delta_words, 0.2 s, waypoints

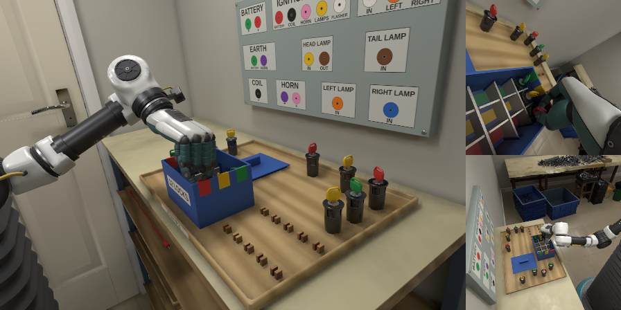R -82 219 456, 3 97 -24, 89 -13 -43, 1, tips 15 34 124, 16 55 125, 6 45 63, -10 43 56, -22 42 51. Base. Camera 1163, -4 35 93, 99 11 0

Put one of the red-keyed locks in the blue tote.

R up 12t500500500i499505500m500499500r500500500l501499501 B500500500
